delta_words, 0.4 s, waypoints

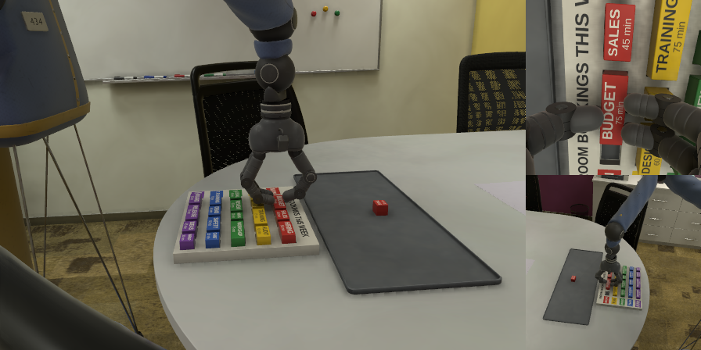R 23 322 863, 0 100 0, -100 0 -7, 17, tips 0 -20 159, 15 18 161, -15 19 160. Base. Camera 359, -1 29 96, 100 3 0

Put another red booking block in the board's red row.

R down 2 tipaway 0 close 2t500501500i500499500m500499500 B500500500
